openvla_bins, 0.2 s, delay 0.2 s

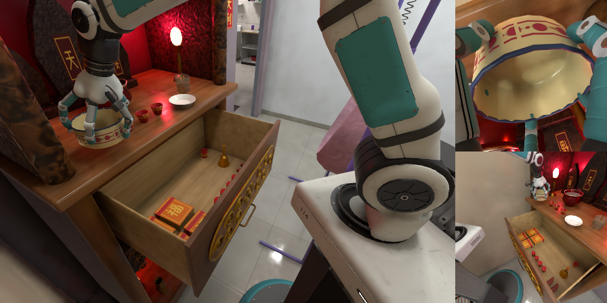R -342 -75 562, -34 73 59, -92 -38 -7, 122, tips 0 -70 146, 65 -21 146, 41 57 147, -39 55 147, -62 -20 147. Camera 768, 2 -80 -61

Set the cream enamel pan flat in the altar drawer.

166 129 126 128 141 136 174 128 128 128 128 128 128 128 128 128 128 128 128 128 128 128
